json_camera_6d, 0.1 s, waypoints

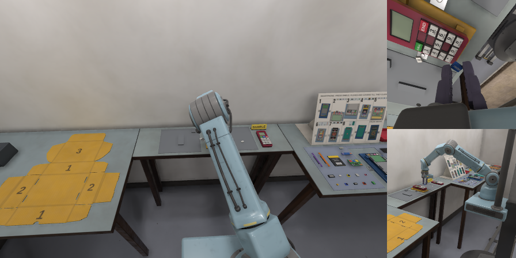R 107 39 919, 0 73 68, 65 52 -56, 16. Camera 1536, 0 -73 -68
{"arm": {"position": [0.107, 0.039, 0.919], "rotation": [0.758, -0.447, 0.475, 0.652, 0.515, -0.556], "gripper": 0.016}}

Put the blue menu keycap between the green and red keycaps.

{"arm": {"position": [0.112, 0.022, 0.940], "rotation": [0.990, -0.101, 0.102, 0.143, 0.672, -0.727], "gripper": 0.014}}
